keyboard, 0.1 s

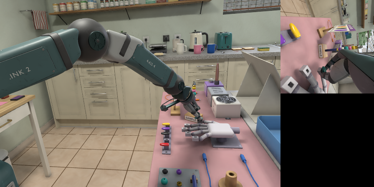R 224 388 778, 52 84 -11, 22 -1 97, 2, tips 13 35 123, 16 58 125, 7 45 63. Base. Camera 452, -2 32 95, 100 7 0

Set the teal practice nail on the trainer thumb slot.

> s1 q1 l2 x2
